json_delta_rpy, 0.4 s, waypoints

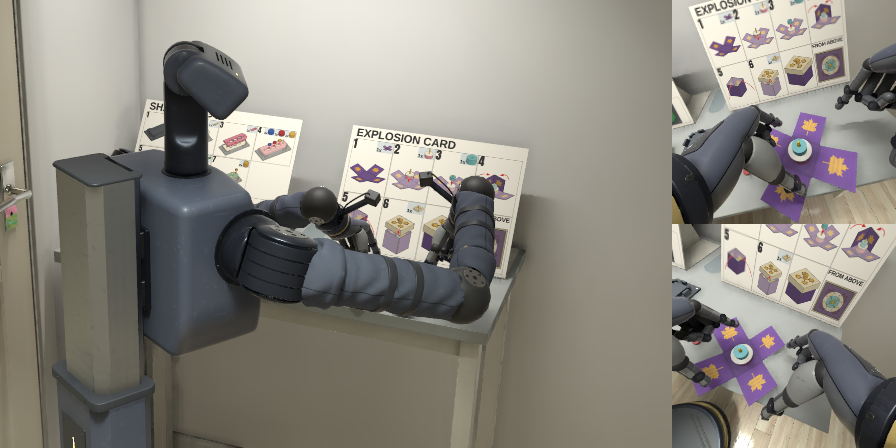R 611 -36 94, -37 23 -90, 83 51 -21, 72, tips 15 -12 123, 15 106 124, 6 44 74, -10 40 66, -21 39 60. L 551 67 75, 31 -31 -90, -79 -62 -6, 70, tips 15 12 123, 15 -101 125, 6 -43 74, -10 -40 66, -21 -39 60. Base. Camera -809 -1343 921, 62 70 -36, 76 -65 4

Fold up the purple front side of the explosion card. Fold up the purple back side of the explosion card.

{"right": {"position": {"x": 18.4, "y": 31.6, "z": -19.0}, "rotation": {"roll": 0.0, "pitch": -0.2, "yaw": -0.1}, "thumb": {"thumb_x": -0.2, "thumb_y": 0.3, "thumb_z": 0.1}, "index": {"index_x": 0.3, "index_y": 0.1, "index_z": 0.5}, "middle": {"middle_x": 0.2, "middle_y": -0.2, "middle_z": 0.7}, "ring": {"ring_x": 0.0, "ring_y": 0.1, "ring_z": 0.5}, "little": {"little_x": 0.7, "little_y": -0.2, "little_z": 0.1}}, "left": {"position": {"x": -35.2, "y": 18.1, "z": 1.8}, "rotation": {"roll": 5.9, "pitch": -4.0, "yaw": -4.8}, "grip": 0.72, "thumb": {"thumb_x": 0.2, "thumb_y": -0.5, "thumb_z": -0.3}, "index": {"index_x": 0.0, "index_y": -4.2, "index_z": -1.7}, "middle": {"middle_x": 0.0, "middle_y": 0.0, "middle_z": 0.1}, "ring": {"ring_x": 0.0, "ring_y": 0.0, "ring_z": 0.2}, "little": {"little_x": 0.3, "little_y": 0.0, "little_z": 0.0}}}
